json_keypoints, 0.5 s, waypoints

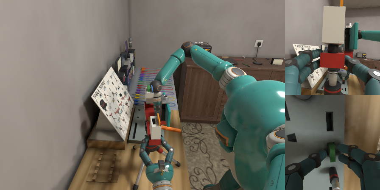R 414 -327 49, -14 0 -99, -99 0 14, 21, tips 0 -20 145, 12 19 146, -12 19 147. L 444 122 276, 18 -92 34, -98 -19 0, 35, tips 0 27 145, 12 -26 146, -12 -25 146. Base. Camera 453 655 747, 6 -88 -47, -100 -8 1
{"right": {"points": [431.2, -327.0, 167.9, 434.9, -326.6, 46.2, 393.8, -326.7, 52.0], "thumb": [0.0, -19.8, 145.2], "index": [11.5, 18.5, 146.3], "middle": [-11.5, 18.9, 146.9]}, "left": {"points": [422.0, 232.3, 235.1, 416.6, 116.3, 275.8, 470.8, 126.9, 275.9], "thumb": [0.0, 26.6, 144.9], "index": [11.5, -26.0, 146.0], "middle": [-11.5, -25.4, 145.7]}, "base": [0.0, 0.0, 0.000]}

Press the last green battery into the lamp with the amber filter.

{"right": {"points": [431.6, -327.4, 167.7, 427.9, -326.9, 47.1, 401.5, -327.0, 50.8], "thumb": [0.0, -12.3, 145.2], "index": [11.5, 11.2, 146.3], "middle": [-11.5, 10.5, 146.4]}, "left": {"points": [422.3, 230.7, 234.3, 424.7, 115.9, 274.8, 464.6, 123.9, 274.6], "thumb": [0.0, -8.2, 129.0], "index": [11.5, 1.1, 135.9], "middle": [-11.5, 3.7, 132.9]}, "base": [0.0, -0.1, 0.000]}
